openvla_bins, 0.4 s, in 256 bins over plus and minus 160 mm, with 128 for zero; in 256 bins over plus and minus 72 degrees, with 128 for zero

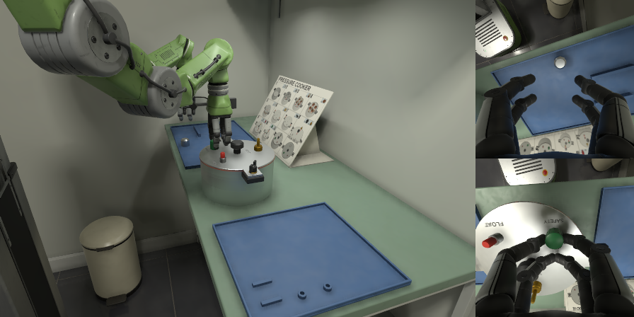R -55 -51 906, 1 91 41, -28 -39 88, 19, tips 18 -18 146, 18 18 146, -18 5 145, -18 -4 145. L -204 -180 1182, 1 91 41, 1 -41 91, 61, tips 19 38 146, 18 -39 147, -18 -39 146, -18 39 146. Base. Camera 465, -1 -91 -41

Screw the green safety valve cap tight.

128 130 124 128 158 142 9 128 128 128 128 128 128 128 128 128 128 128 128 128 128 128 128 128 128 124 128 128 128 128 128 128 128 128 128 128 128 128 128 128 128
